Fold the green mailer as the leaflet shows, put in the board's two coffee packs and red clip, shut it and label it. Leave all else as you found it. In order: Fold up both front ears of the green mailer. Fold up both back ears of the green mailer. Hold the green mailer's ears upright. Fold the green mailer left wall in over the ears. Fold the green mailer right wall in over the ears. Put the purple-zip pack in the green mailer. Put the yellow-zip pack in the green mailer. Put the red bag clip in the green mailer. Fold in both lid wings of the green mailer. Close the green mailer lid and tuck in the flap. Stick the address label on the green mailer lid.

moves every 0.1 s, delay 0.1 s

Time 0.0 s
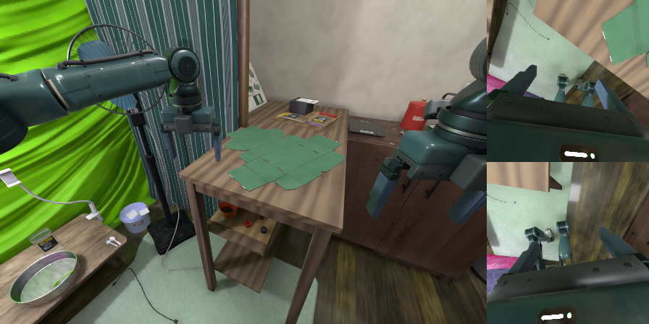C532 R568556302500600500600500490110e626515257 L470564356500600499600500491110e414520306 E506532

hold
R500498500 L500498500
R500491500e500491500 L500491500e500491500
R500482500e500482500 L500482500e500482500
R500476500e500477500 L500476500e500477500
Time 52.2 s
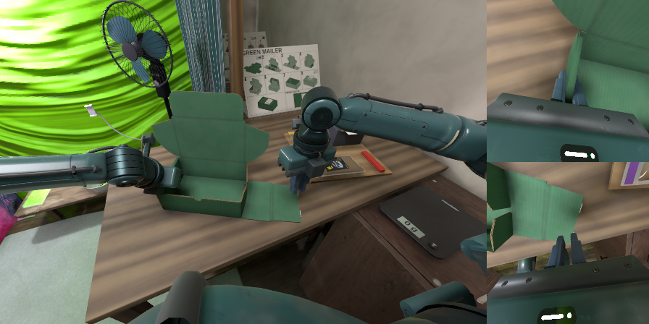C541 R536591329500600500596500529012e608546308 L451604346507582557599500488009e389534274 E486541

R521509501500518500500
R520514502500517500500
R513528505500513500500
R506538507500508499500
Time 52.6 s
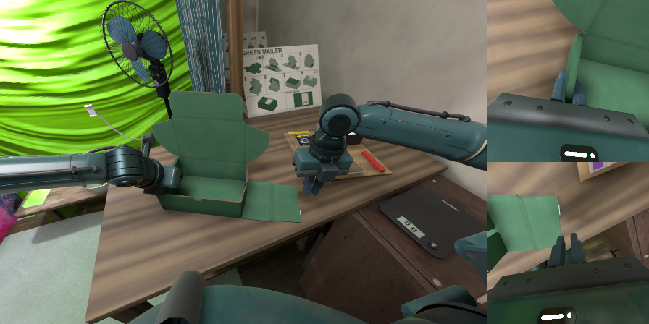C541 R545595330500600500600500503012e615546301 L451604346507582557599500488009e389534274 E486541

R502528505
R500511502500501500500
hold
hold
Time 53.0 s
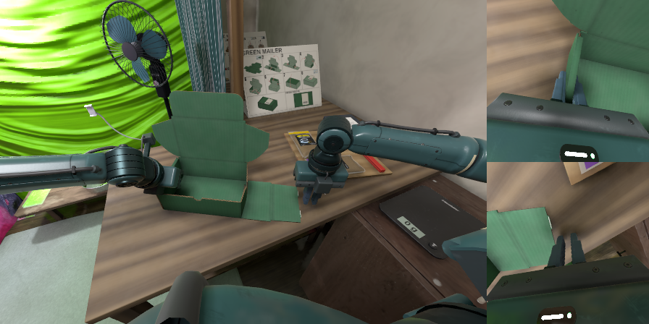C541 R547606331500600500600500495012e615549300 L451604346507582557599500488009e389534274 E486541

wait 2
R500500502
hold
R499501502
hold
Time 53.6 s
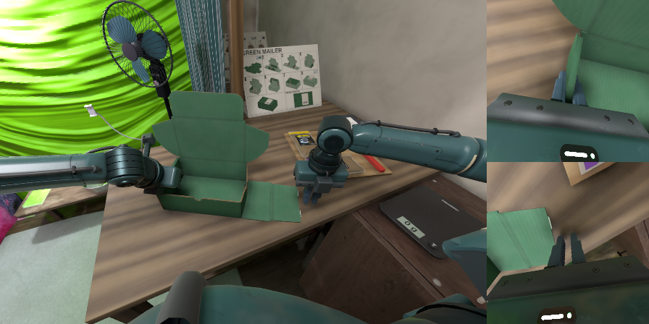C541 R547606332500600500600500495012e615549300 L451604346507582557599500488009e389534274 E486541

hold
hold
R496504500
R493508500
R494510500
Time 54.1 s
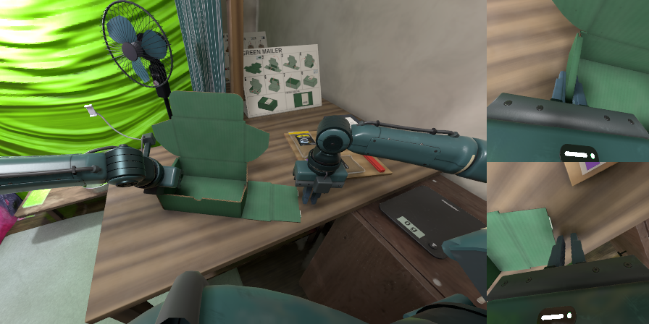C541 R546607332500600500600500495012e615549301 L451604346507582557599500488009e389534274 E486541

R496509501
R493505501
R489505502
R489505502502500500500e493500507
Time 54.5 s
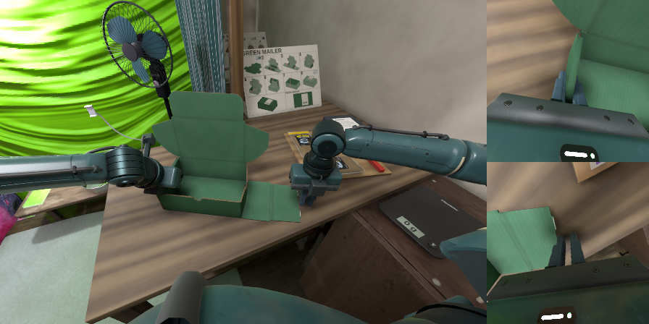C541 R544609332500600500600500495010e613551302 L451604346507582557599501488009e389534274 E486541

R492505502505500501500
R493504502511499501500
R493504501515500501500
R493503501511507501500
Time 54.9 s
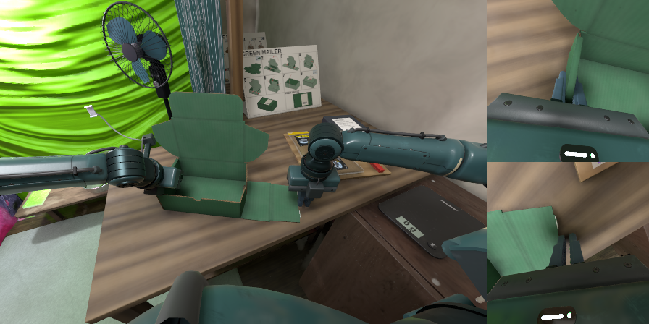C541 R543609332502600508600498495009e613550303 L450604346506582557599501488009e388534274 E486541

R493503500504513502500
R492501500499510502500
R492498501497503503500
R492494502495500503500
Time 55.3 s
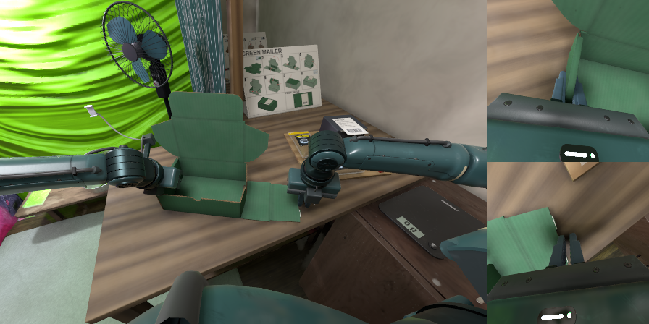C541 R543608331505599516598498482010e613551303 L450604346506582558599501488009e388534274 E486541

R493490502494498503500 L502509499499501500500
R492488502491496503500
R490487503489495504500
R488485503492496503500
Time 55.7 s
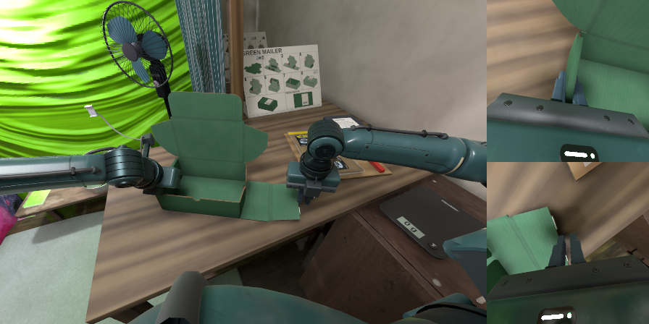C541 R542605331503600507599498484010e611550304 L450604346506581558599501488009e388534273 E486541

R487484503
R486484503
R485485503
R482487503
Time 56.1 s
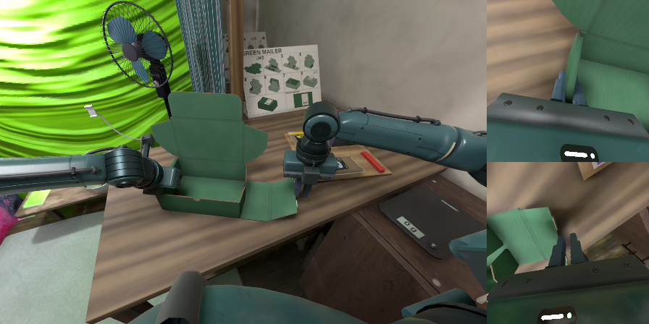C541 R539598332502600500599498488011e608549307 L450604346506581558599501488009e388534273 E486541

R480490504
R478495504
R478500504e483499513
R486501503
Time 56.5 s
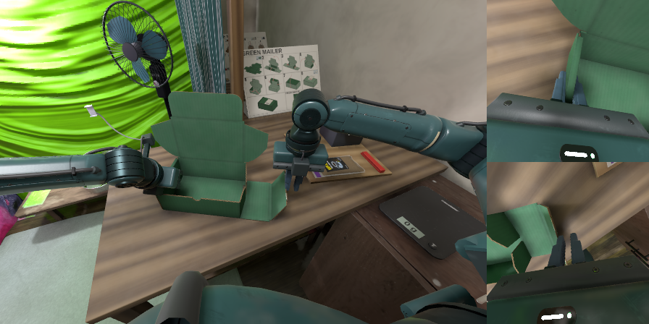C541 R531593333501600500599499488012e603548312 L450604346506581558599501488009e389534273 E486541

R494501502
hold
hold
hold
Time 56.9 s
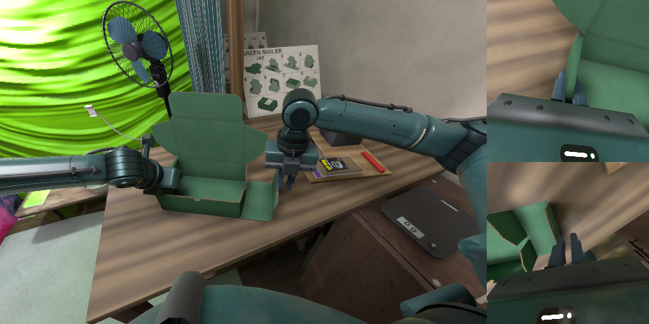C541 R528593333501600500599499488012e600548315 L450604346506581558599501488009e389534273 E486541

R493500503501500508506
R486497504502499516520
R485494504502499520500
R485493503502500520521
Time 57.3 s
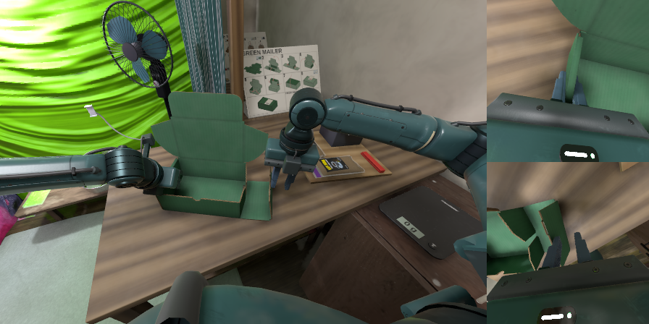C541 R524592334486599502598514489030e602548313 L450604346506581558599501488009e388534273 E486541

R484495503502500520500
R483498503503500520518
R480502503503500520500
R476503504502500520500
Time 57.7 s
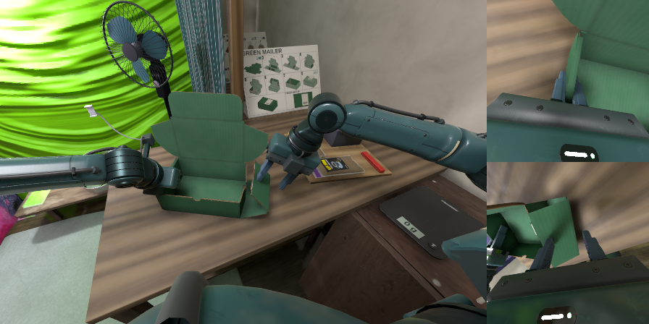C541 R518590335458591505590542490058e609551306 L450604346506581558599501488009e388534273 E486541

R471503504502500520500
R469502505502501517500
R471503504501500506500e485506513
R476504504499500494500
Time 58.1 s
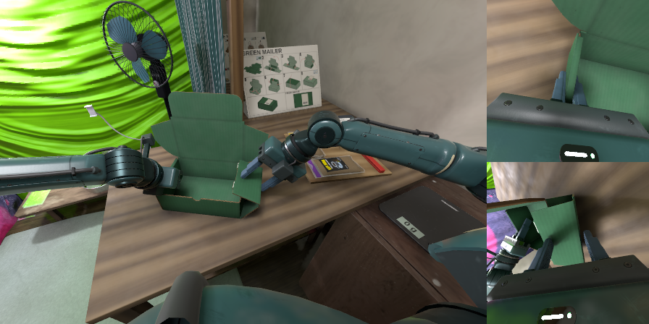C541 R506591336437577508577564491058e611555304 L450604346506581558599501488009e388534273 E486541

R480505503498500487500
R483506503498500484497
R488508503498500484500
R492510502498500485493
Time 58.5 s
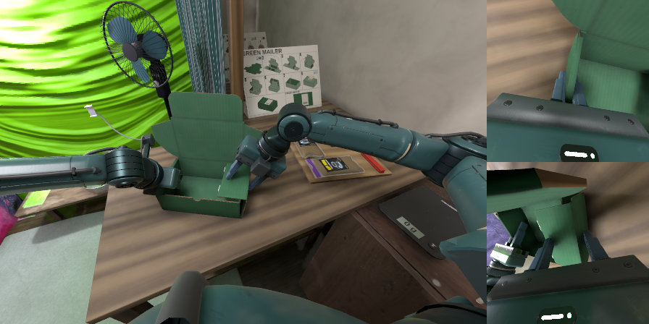C541 R497593337452588506587548490056e598555314 L450605346506581558599501488009e389534273 E486541

R497511502498500485500
R500512502499500484490
R502513503504501485490
R501513506509501487490
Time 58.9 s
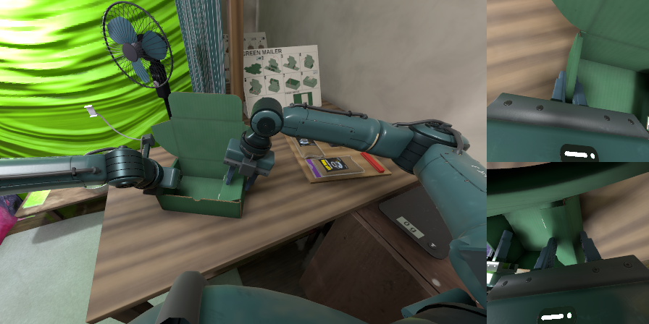C541 R497596338474596505596527489043e586553321 L450605346506581558599501488009e388534274 E486541

R503513507512501487500
R503512508514502488490
R505510508515502487490
R505508509515502488490e483492506
